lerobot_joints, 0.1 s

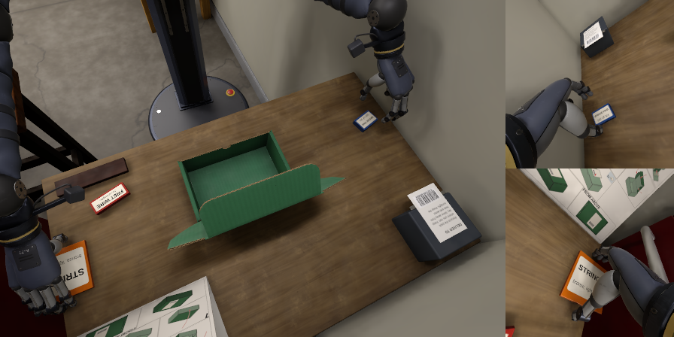R joints 40 26 -24 43 30 -40 -3, 682 -406 12, 2 -14 -99, 100 0 2, 96, tips 15 -21 118, 21 115 119, 4 115 120, -12 116 117, -29 112 97. L joints 12 18 9 92 9 -70 11, 557 397 77, 1 0 -100, -95 -33 0, 66, tips 15 -6 124, 24 -87 126, 7 -87 125, -10 -40 66, -21 -39 59. Torso joints 804. Base. Camera 829 -73 631, -35 18 -92, 35 94 5
{"right_j1.pos": 39.5, "right_j2.pos": 26.1, "right_j3.pos": -24.4, "right_j4.pos": 43.4, "right_j5.pos": 29.7, "right_j6.pos": -39.8, "right_j7.pos": -3.3, "right_grip.pos": 100, "right_thumb_x.pos": 14.9, "right_thumb_y.pos": -21.3, "right_thumb_z.pos": 117.6, "right_index_x.pos": 20.7, "right_index_y.pos": 114.7, "right_index_z.pos": 118.7, "right_middle_x.pos": 3.6, "right_middle_y.pos": 114.9, "right_middle_z.pos": 119.7, "right_ring_x.pos": -12.5, "right_ring_y.pos": 115.6, "right_ring_z.pos": 116.6, "right_little_x.pos": -28.7, "right_little_y.pos": 112.3, "right_little_z.pos": 96.6, "left_j1.pos": 11.8, "left_j2.pos": 17.9, "left_j3.pos": 8.9, "left_j4.pos": 92.4, "left_j5.pos": 9.4, "left_j6.pos": -70.0, "left_j7.pos": 11.3, "left_grip.pos": 69, "left_thumb_x.pos": 14.8, "left_thumb_y.pos": -6.1, "left_thumb_z.pos": 124.4, "left_index_x.pos": 24.2, "left_index_y.pos": -87.3, "left_index_z.pos": 125.7, "left_middle_x.pos": 6.8, "left_middle_y.pos": -87.4, "left_middle_z.pos": 125.3, "left_ring_x.pos": -9.6, "left_ring_y.pos": -40.0, "left_ring_z.pos": 66.0, "left_little_x.pos": -21.4, "left_little_y.pos": -39.3, "left_little_z.pos": 59.4, "t1.pos": 803.6, "forward.pos": 0.0, "left.pos": 0.0, "turn_left.pos": 0.0}

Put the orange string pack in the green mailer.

{"right_j1.pos": 39.5, "right_j2.pos": 26.1, "right_j3.pos": -24.4, "right_j4.pos": 43.4, "right_j5.pos": 29.7, "right_j6.pos": -39.8, "right_j7.pos": -3.3, "right_grip.pos": 100, "right_thumb_x.pos": 14.9, "right_thumb_y.pos": -10.3, "right_thumb_z.pos": 123.6, "right_index_x.pos": 20.7, "right_index_y.pos": 103.6, "right_index_z.pos": 124.9, "right_middle_x.pos": 3.6, "right_middle_y.pos": 104.0, "right_middle_z.pos": 125.7, "right_ring_x.pos": -12.5, "right_ring_y.pos": 103.7, "right_ring_z.pos": 121.6, "right_little_x.pos": -27.7, "right_little_y.pos": 102.4, "right_little_z.pos": 103.6, "left_j1.pos": 11.8, "left_j2.pos": 17.9, "left_j3.pos": 8.9, "left_j4.pos": 92.4, "left_j5.pos": 9.4, "left_j6.pos": -70.0, "left_j7.pos": 11.3, "left_grip.pos": 69, "left_thumb_x.pos": 14.9, "left_thumb_y.pos": -6.3, "left_thumb_z.pos": 124.4, "left_index_x.pos": 24.2, "left_index_y.pos": -87.5, "left_index_z.pos": 125.7, "left_middle_x.pos": 6.7, "left_middle_y.pos": -87.6, "left_middle_z.pos": 125.3, "left_ring_x.pos": -9.6, "left_ring_y.pos": -40.1, "left_ring_z.pos": 65.5, "left_little_x.pos": -21.3, "left_little_y.pos": -39.3, "left_little_z.pos": 59.4, "t1.pos": 803.6, "forward.pos": 0.0, "left.pos": 0.0, "turn_left.pos": 0.0}
